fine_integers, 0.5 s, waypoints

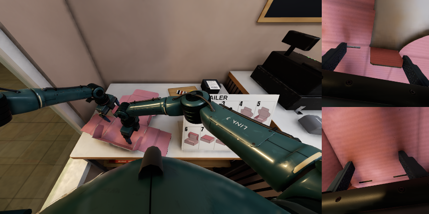R 426 131 15, 0 0 -100, 94 -35 0, 90. L 572 269 50, 17 -8 -98, 90 -39 19, 110. Base. Head -4 47. Camera 106 -7 576, 68 -4 -73, -6 -100 0
42576,13111,1472,-25785,-17936,9,8959,57179,26873,5001,24904,16349,1538,11000,0,0,0,-632,8173

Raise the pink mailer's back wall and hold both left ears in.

42577,13078,-112,-25691,-17905,80,9004,53514,28569,8691,26735,17583,-701,10956,3,-2,0,-627,8174
